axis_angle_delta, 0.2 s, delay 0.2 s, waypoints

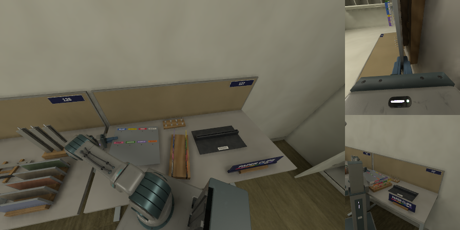R 533 -261 64, -74 -66 -13, 11 8 -99, 6. Base. Head -69 43. Camera -47 72 787, 26 -69 -68, -94 -35 0

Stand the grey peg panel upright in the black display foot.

position: 0.0 0.0 2.6; rotation: 0.99 0.06 0.13 0.7; gripper: 0.0
base: 0.0 0.0 0.0
head: 0.2 0.0
